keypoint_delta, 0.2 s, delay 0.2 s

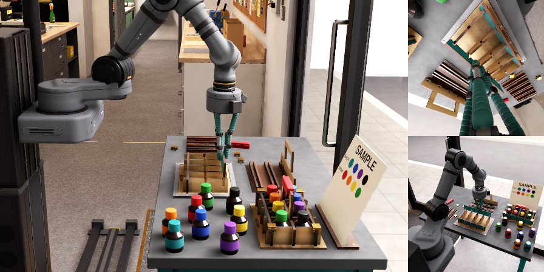R 63 525 1486, 0 100 0, -100 0 -2, 11. Base. Camera 620, 1 30 95, 100 -2 0

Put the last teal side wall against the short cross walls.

R499526498491499502512500503 B500500500
